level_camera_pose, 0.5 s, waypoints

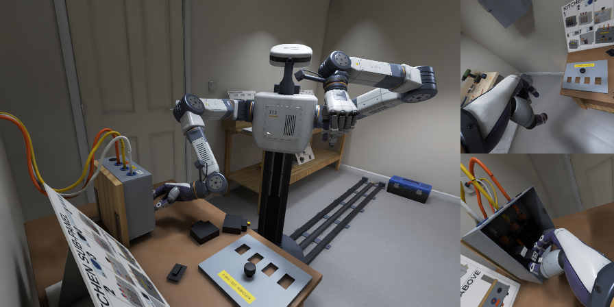R -235 406 650, -67 38 -64, -70 -2 72, 18, tips 15 29 124, 23 62 125, 6 62 125, -10 43 56, -22 41 51. L 285 158 632, 0 100 0, 7 0 100, 26, tips 15 -19 125, 15 -75 125, 6 -43 74, -10 -40 66, -22 -39 59. Base. Camera 497, 1 32 95, 100 -4 0
R441602412433538436430498572018t500500500i500500500m500500500r500500500l500500500 L571539408500600500507500600026t500500500i500500500m500500500r500500500l500500500 B500500500

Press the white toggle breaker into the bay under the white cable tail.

R439602410432534435430498572003t502523492i499488496m499488495
